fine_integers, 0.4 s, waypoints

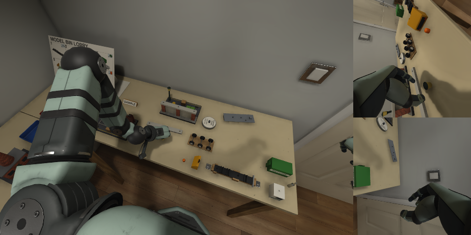R 475 -397 1111, 21 -42 -88, 90 43 1, 15, tips 13 20 105, 13 59 105, 5 36 63, -9 34 55. L 447 222 897, 39 27 -88, -55 84 1, 22, tips 12 -16 105, 13 -63 106, 5 -37 62, -8 -34 55. Base. Head 21 55. Camera 122 25 1567, 54 21 -82, 35 -94 0
47526,-39745,111082,14498,22769,-3488,1479,1268,2017,10456,1310,5872,10538,527,3639,6250,-855,3405,5523,44682,22217,89683,-7557,25548,2027,2152,1234,-1571,10472,1283,-6269,10588,503,-3696,6247,-849,-3354,5530,0,0,0,3607,9514

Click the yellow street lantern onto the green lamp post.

47531,-39734,111083,14494,22765,-3494,1438,1258,1969,10455,1303,5787,10541,525,3648,6270,-853,3405,5533,44514,22182,88865,-7566,25552,2027,1887,1234,-1871,10472,1283,-5969,10588,499,-3693,6253,-849,-3354,5541,5,19,-2,3613,9514
